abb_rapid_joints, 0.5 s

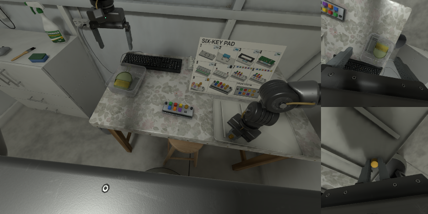R joints 95 49 -123 129 -64 -15 37, 375 -321 22, 0 0 -100, -78 -63 0, 19. L joints 129 18 -127 80 -75 40 145, 588 235 325, 0 0 -100, 0 100 0, 110. Torso joints 667. Base. Camera 121 7 601, 56 5 -83, 10 -100 0
T_ROB_R: MoveAbsJ [95.4,48.6,-123.4,128.8,-64.4,-14.8,36.6], vmax, fine, tool0;
T_ROB_R: g_MoveTo 18.9;
T_ROB_L: MoveAbsJ [128.9,18.2,-126.6,79.9,-75.1,39.9,145.0], vmax, fine, tool0;
T_ROB_L: g_MoveTo 110.0;
Set_torso [667.4];
Set_base [0.0,0.0,0.0];

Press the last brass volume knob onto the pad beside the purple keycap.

T_ROB_R: MoveAbsJ [99.3,48.3,-122.0,131.4,-67.0,-11.3,37.9], vmax, fine, tool0;
T_ROB_R: g_MoveTo 0.0;
T_ROB_L: MoveAbsJ [128.9,18.3,-126.6,80.0,-75.1,39.9,145.0], vmax, fine, tool0;
Set_base [-0.1,0.0,0.0];
